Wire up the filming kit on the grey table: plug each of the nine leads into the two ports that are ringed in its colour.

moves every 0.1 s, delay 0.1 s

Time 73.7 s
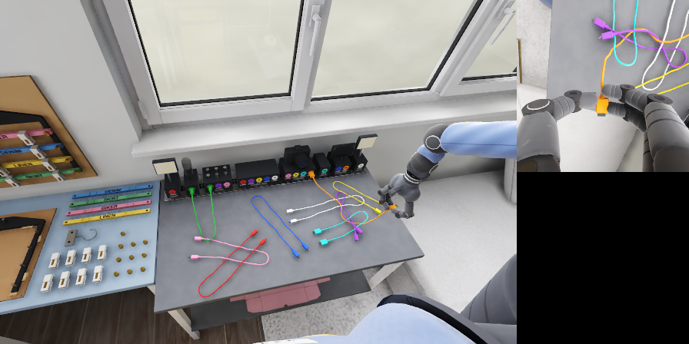C548 R637710391498600497461502592009t500481658i515507660m485517660e689564320 E484549

R484505543500469503500e477498536
R483507543500469503500e474498538
R482509542500468502500e472499538
R482510541500469502500e469497540
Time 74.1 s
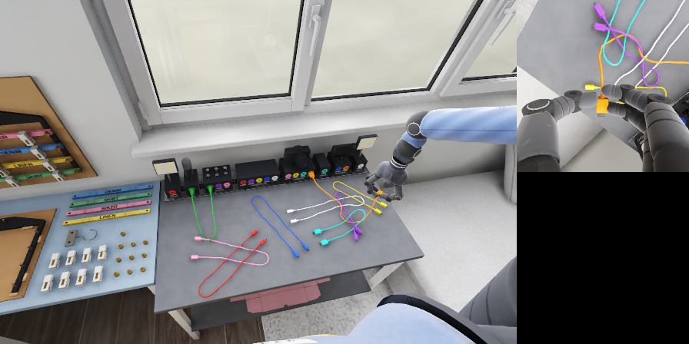C548 R629711411496600495421499561009t500481658i515507660m485517660e680566335 E484549

R482511541500469503500
R483513542500468503500
R485515540499469502500
R486517539499471502500
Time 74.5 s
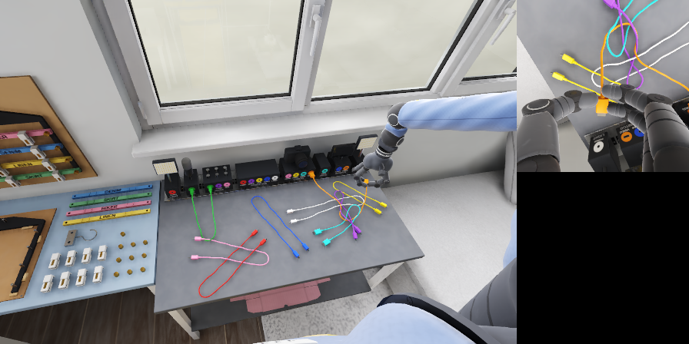C548 R622714427495600493402496519008t500481658i515507660m485517660e667569350 E484549

R489518535499474502500e459496537
R492519530499480501500
R494518525500487500500
R495517521500494500500
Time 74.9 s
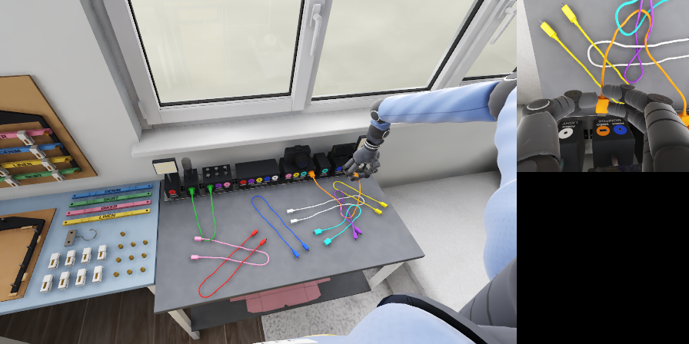C548 R618720440495599489401494486008t500481658i515507660m485517660e650573364 E484549

R497516518
R498511512
hold
hold
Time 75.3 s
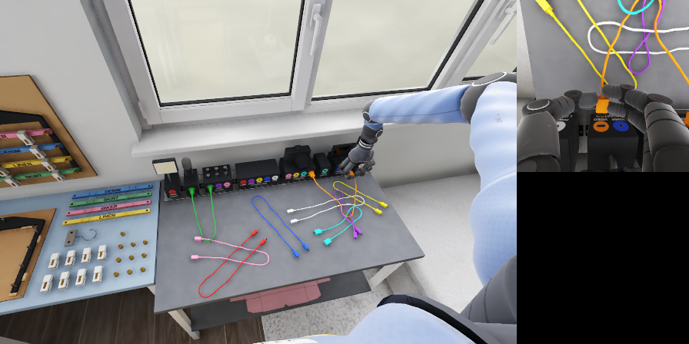C548 R617725446496599489402494483008t500481658i515507660m485517660e641579369 E484549

hold
R499504506500499500500
R498506510500498500500
R497507512500498501500
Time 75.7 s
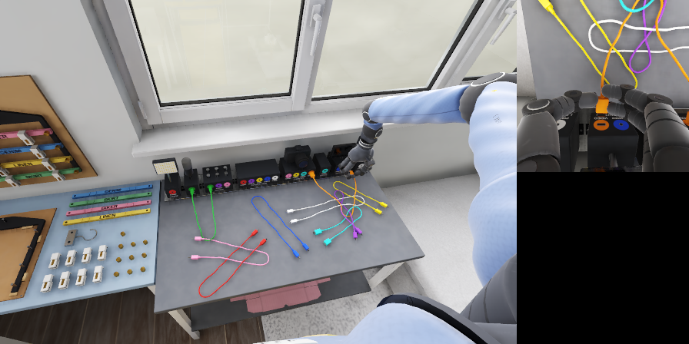C548 R616725448496599490402494481008t500481658i515507660m485517660e640579370 E484549

R497506511500498501500
R499505510
R499505508
R499505506
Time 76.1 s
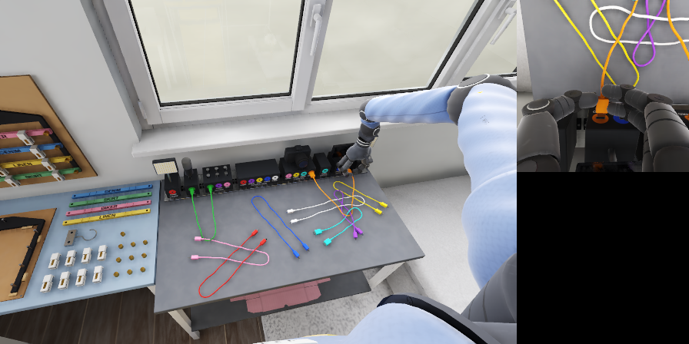C548 R616726451495599490402493479008t500481658i515507660m485517660e636581372 E484549

R500505506
R500504506
R499504505
R499503506
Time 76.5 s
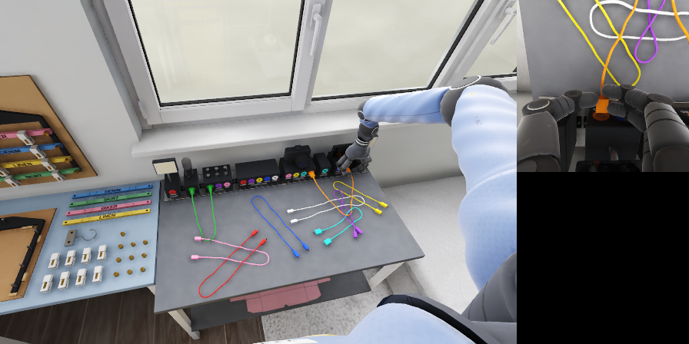C548 R615727453496599490402494479008t500481658i515507660m485517660e633583373 E484549

R499503506
hold
hold
R498503506
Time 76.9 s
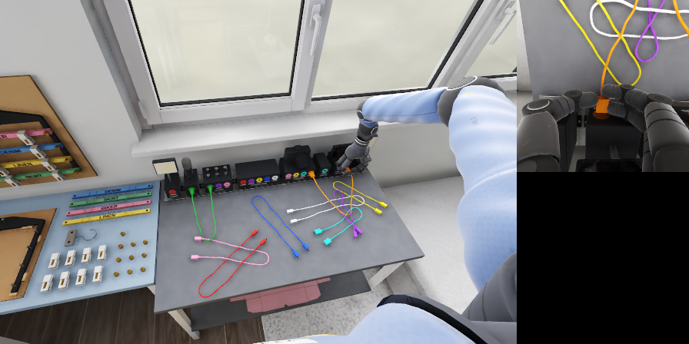C548 R615727454496599490402494479008t500481658i515507660m485517660e632583374 E484549

R497503509
R496503510
R496503511
R496503512
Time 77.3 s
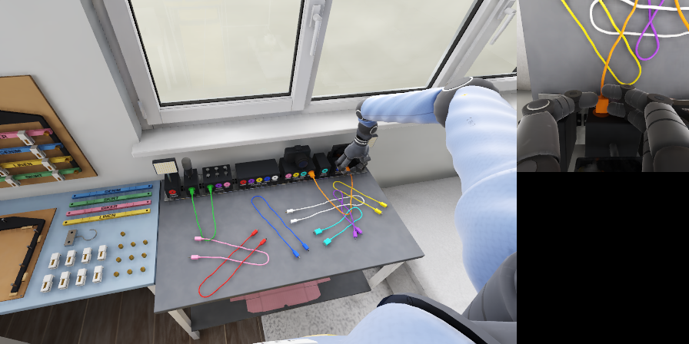C548 R615727455496599490402494479008t500481658i515507660m485517660e630584375 E484549

R495503513499501500500
R496503513496501499500
R496502513495502499500
R495502513497502499500t500521487i500482488m500481490
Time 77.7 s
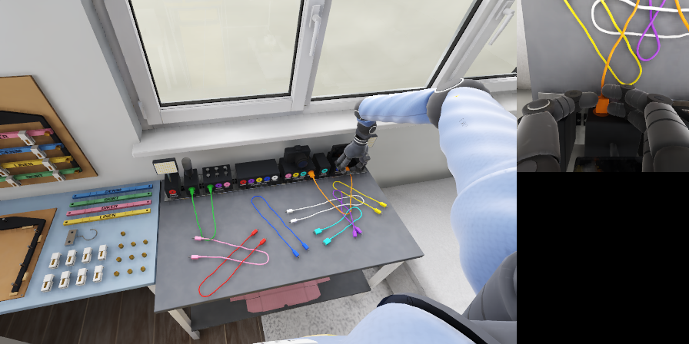C548 R615727456496599489403494478008t500482658i515508661m485517660e627586377 E484549

R496503512501503500500
R497503508502503500500
R499503504
R498502504
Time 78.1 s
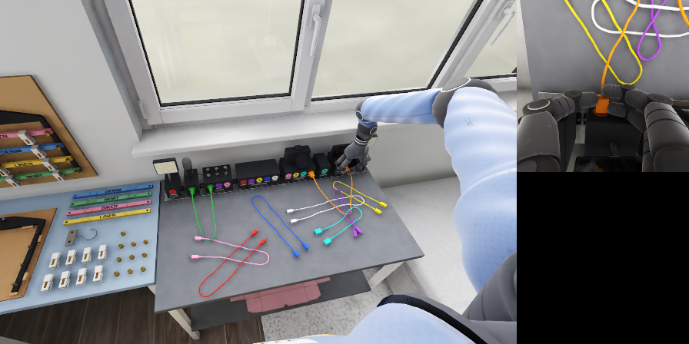C548 R615727456496600491403494477008t500482658i515508661m485517660e630585376 E484549

hold
R497502505
hold
hold
R498503502
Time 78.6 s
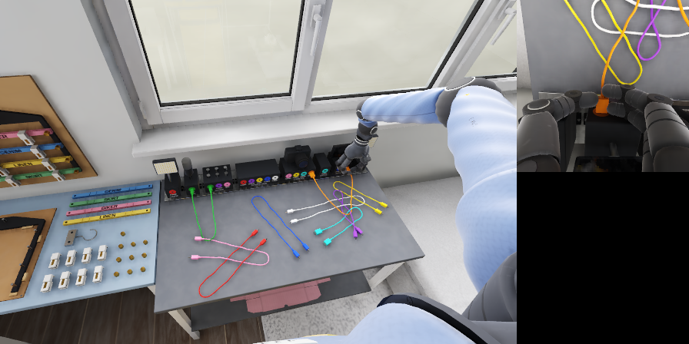C548 R615727455496599491403494478008t500482658i515507661m485517660e631584374 E484549

R499503500
hold
hold
R498503502i500482489
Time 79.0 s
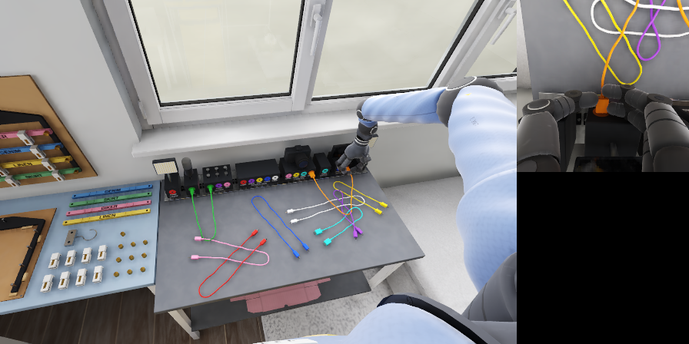C548 R615727455496599491403494478008t500482658i515507661m485517660e631583374 E484549

R498503503t500515491i500490492m500488493
Rt500501498i500506497m500500497
Rt500492500i500515499m500508500
R499503502t500490501i500517500m500509500
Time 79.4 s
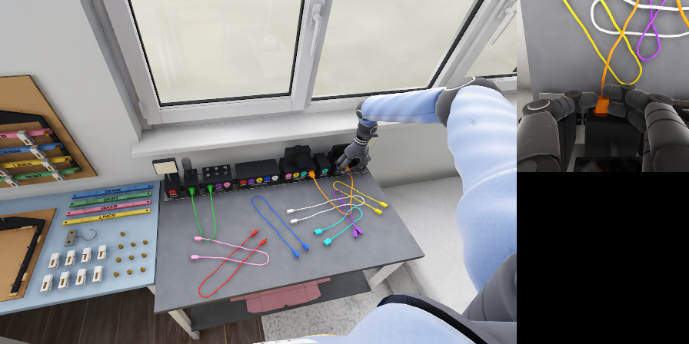C548 R615727455496599490403494478010t500481658i515509660m485518660e631584374 E484549

R499501500t500491501i500514502m500509501
R501495492t500496501i500507501m500508501e516469498
R503488483499500501500t500499500
R506483475500498501500t500501500m500501500
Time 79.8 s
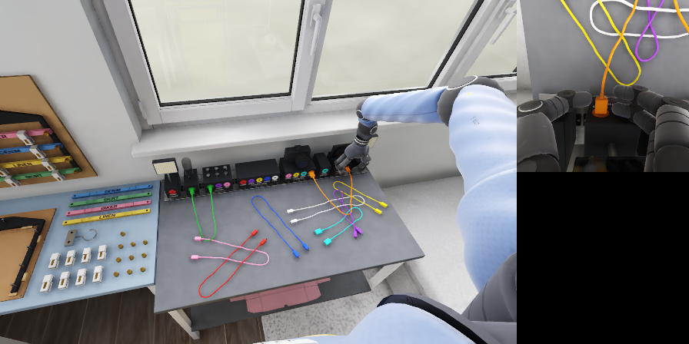C548 R615726453496599490402494479032t500471659i515526660m485527660e633582373 E484549

R506482471500494500500m500498500
R502484467500487500500
R494487465500479500500
R483492461501473500500m500499500
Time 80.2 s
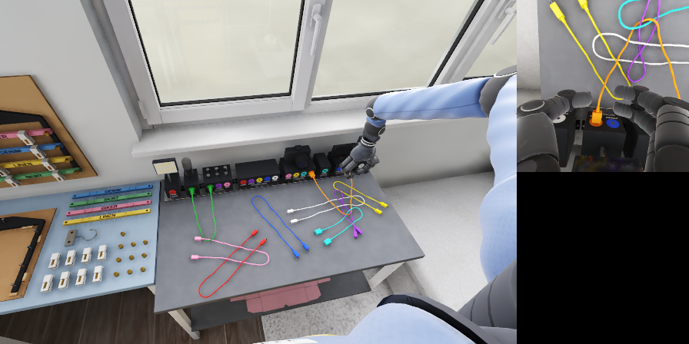C548 R616718442498600491405495469032t500472659i515526660m485527660e648572366 E484549

R473495457501469499500e519477487
R467499454502467499500e514484490
R465501457502467500500e510493492
R463504457502466501500
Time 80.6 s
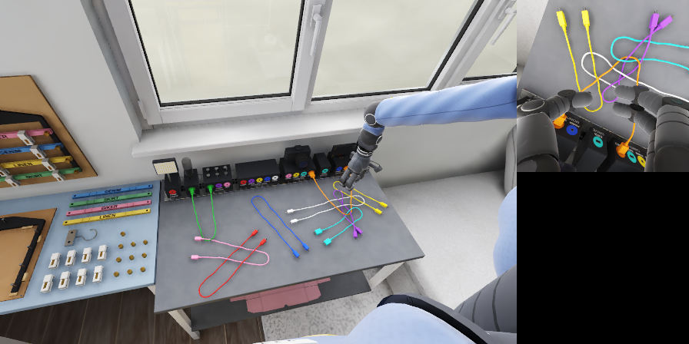C548 R609714427503600494422498437032t500472659i515526660m485526660e658566358 E484549

R464507457501467501500
R462509457502466501500
R463511457502466502500
R465513457502467502500
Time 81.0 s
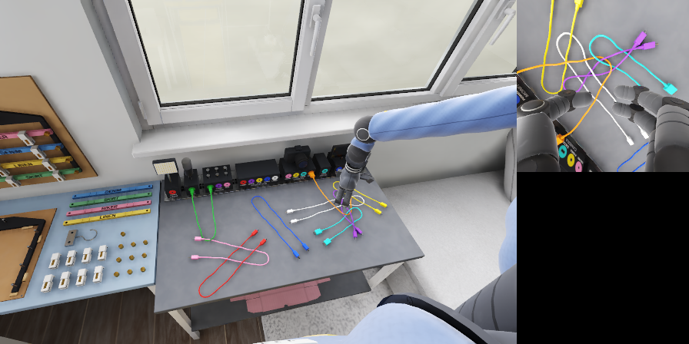C548 R592716407505600501467503405032t500472659i515526660m485526660e663567355 E484549

R466515458501467503500e486508512
R467515460501469503500e484512513
R469515463501471503500e481508517
R474512469501476503500
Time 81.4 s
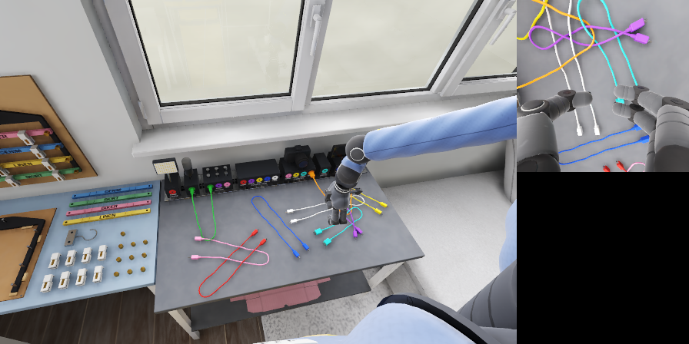C548 R578720390502600506514506401032t500472659i515526660m485526660e664570353 E484549

R481510477500482502500
R490507487500490502500
R497504496
hold
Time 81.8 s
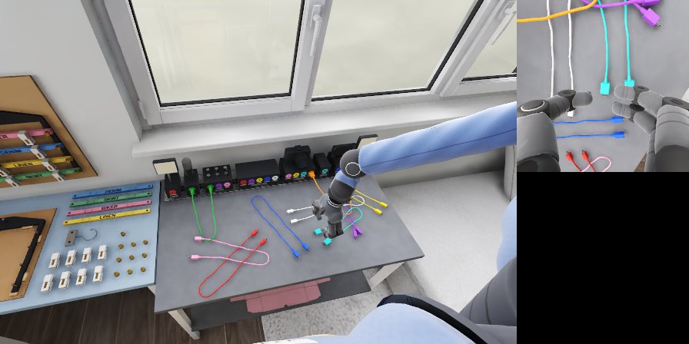C548 R569724380498600508540508409032t500472659i515526660m485526660e663573354 E484549

hold
R500503500499500500500
hold
R501508501
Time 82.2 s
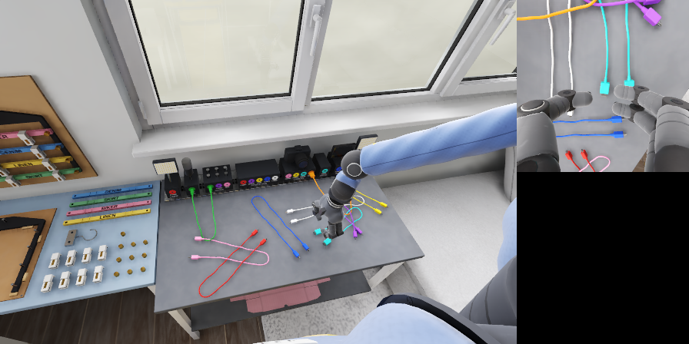C548 R569724380497600508541508409032t500472659i515526660m485526660e663573353 E484549

R503517502
R504525503500499500500
R503528503500498500500
R502525502
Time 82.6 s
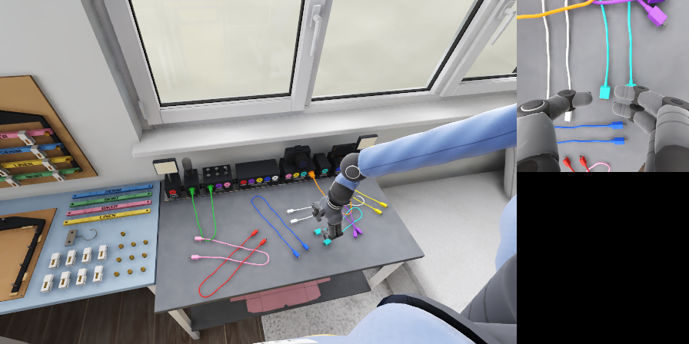C548 R570729381498600508541508409032t500472659i515526660m485526660e662575355 E484549

R501520500
R500513501
R498507503
R497504505
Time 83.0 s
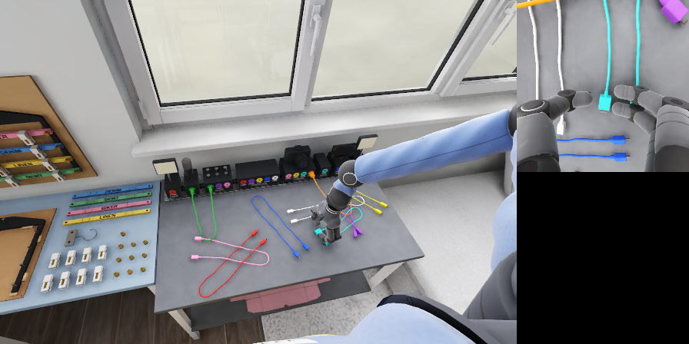C548 R570737382498600508542508410032t500472659i515526660m485526660e659579356 E484549

R498503506e477495521
R497503507e476496521
R497503507
R498505505
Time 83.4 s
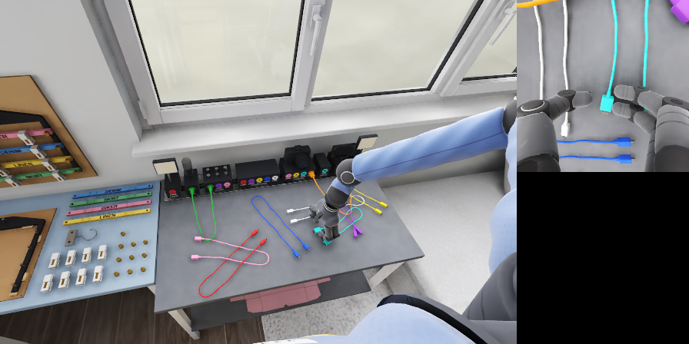C548 R569737385498600508542508410032t500472659i515526660m485526660e657579358 E484549

R499509502
R500510500
hold
hold
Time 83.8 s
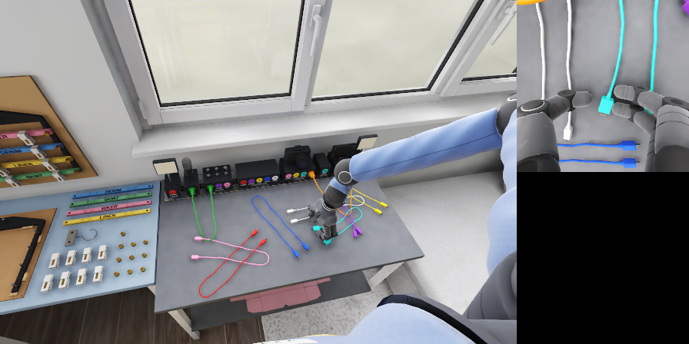C548 R569739386498600508542508410031t500472659i515526660m485526660e655581359 E484549

R499501499
R499499499
R499499500
R500502500
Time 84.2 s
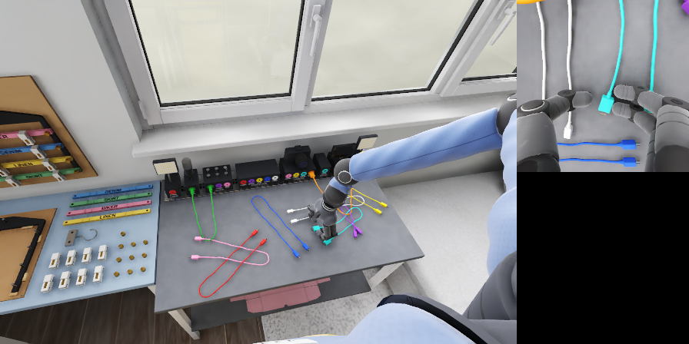C548 R568738386498600508542508410032t500472659i515526660m485526660e656580359 E484549

R500504499
R500505499
R500506499
R500506499
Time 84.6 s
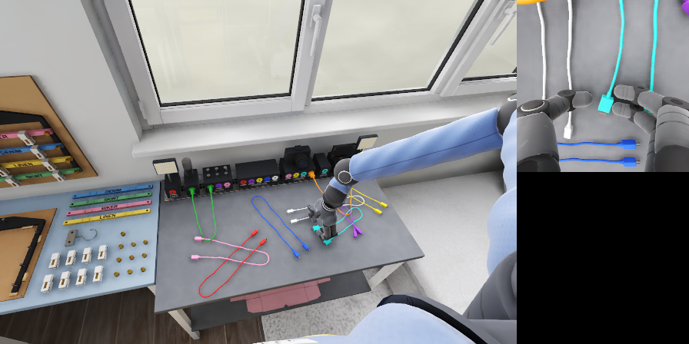C548 R568738386498600508542508410032t500472659i515526660m485526660e656580359 E484549

hold
hold
Rt500505500i500495501m500496501
hold
R499505500m500496501
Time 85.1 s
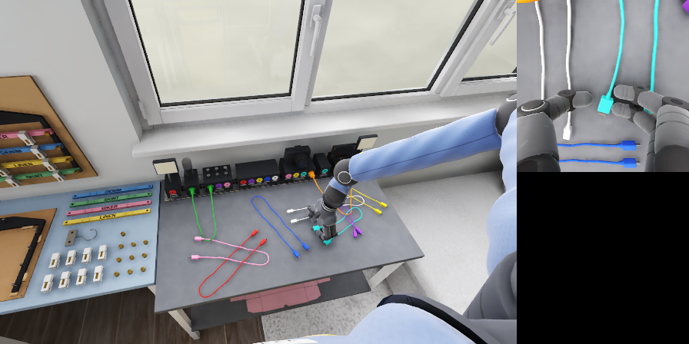C548 R569739386498600508542508410029t500473659i515525660m485525659e655581359 E484549

Rt500503499i500495500m500495500
Rt500503499i500495500
Rt500503500i500495500m500496501
R500504500t500503500i500496500m500496501
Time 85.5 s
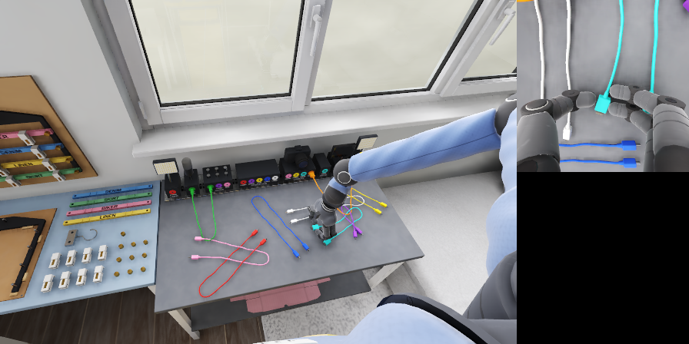C548 R568739386498600507542508410018t500478658i515519660m485519659e655581359 E484549

Rt500503500i500496501m500496501
Rt500498500i500495501m500501501
Ri500495500
Ri500495499
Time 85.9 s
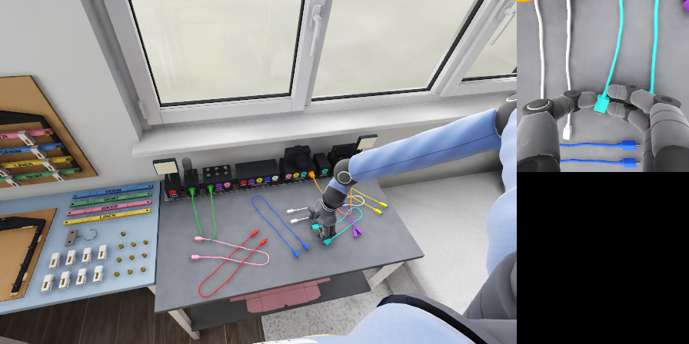C548 R568739386498600508542508410014t500480659i515515660m485517660e655581359 E484549

Ri500495500
Ri500495500
Ri500495500
Rt500503500i500499500
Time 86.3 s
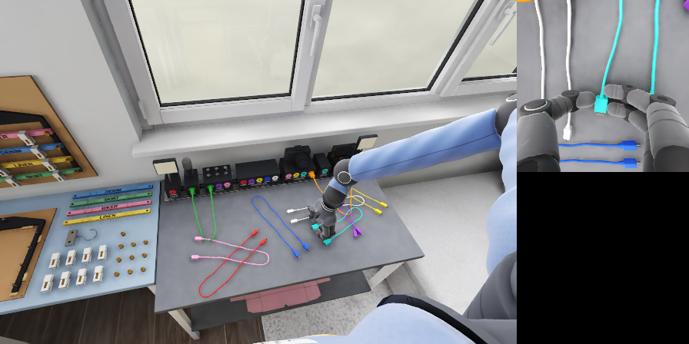C548 R568739386498600508542508410014t500477659i515510660m485518659e655581359 E484549

Rt500511496i500494497m500494498
Rt500518491i500488493m500488495
Rt500522486i500483489m500483491
Rt500521487
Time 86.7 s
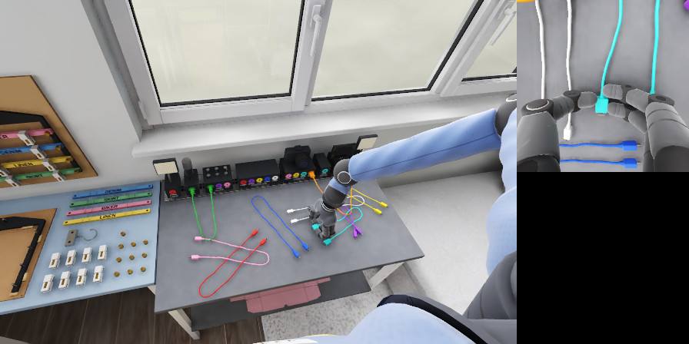C548 R568739386498600508542508410010t500480658i515509660m485517659e655581359 E484549

Rm500483492
hold
hold
R500491499
R500479499499501500500
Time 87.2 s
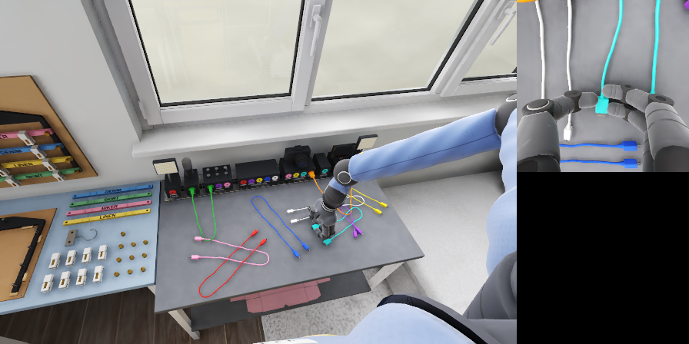C548 R568739386498600508542508410009t500481658i515508660m485517659e655581359 E484549

R500473500499506500500e490481513
R501472501499512500500t500519489i500484491m500484492e486482515
R502470505498520499500t500521487i500483489m500483491
R505469511498526498500
